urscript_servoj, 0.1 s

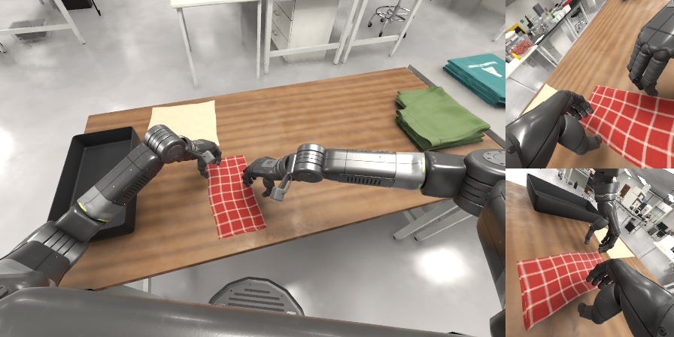R joints 71 30 -101 102 56 -33 27, 403 29 70, -5 12 -99, 51 86 8, 44, tips 15 18 124, 21 76 125, 4 76 125, -13 76 121, -27 79 109. L joints 24 37 -33 106 38 -70 21, 463 182 71, -8 -8 -99, -95 32 5, 44, tips 15 -17 124, 21 -76 125, 4 -77 125, -12 -77 121, -27 -79 109. Torso joints 367. Base. Head 6 54. Camera 66 8 649, 58 6 -82, 10 -100 0
servoj([1.2345, 0.5171, -1.7668, 1.7734, 0.9700, -0.5772, 0.4748]) # right
rq_move(139) # right
set_thumb([0.015, 0.018, 0.124]) # right
set_index([0.021, 0.076, 0.125]) # right
set_middle([0.004, 0.076, 0.125]) # right
set_ring([-0.013, 0.076, 0.121]) # right
set_little([-0.027, 0.079, 0.109]) # right
servoj([0.4253, 0.6407, -0.5747, 1.8463, 0.6662, -1.2235, 0.3587]) # left
rq_move(138) # left
set_thumb([0.015, -0.017, 0.124]) # left
set_index([0.021, -0.076, 0.125]) # left
set_middle([0.004, -0.077, 0.125]) # left
set_ring([-0.012, -0.077, 0.121]) # left
set_little([-0.027, -0.079, 0.109]) # left
set_torso([0.367])
set_base([0.000, 0.000, 0.0000])
set_head([0.1000, 0.9479])

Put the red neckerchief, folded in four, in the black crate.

servoj([1.1588, 0.4727, -1.6982, 1.7303, 0.8300, -0.6481, 0.6482]) # right
set_index([0.021, 0.077, 0.125]) # right
set_little([-0.027, 0.078, 0.109]) # right
servoj([0.3097, 0.6449, -0.5436, 1.9355, 0.5289, -1.2004, 0.5149]) # left
rq_move(139) # left
set_thumb([0.015, -0.018, 0.124]) # left
set_index([0.021, -0.077, 0.125]) # left
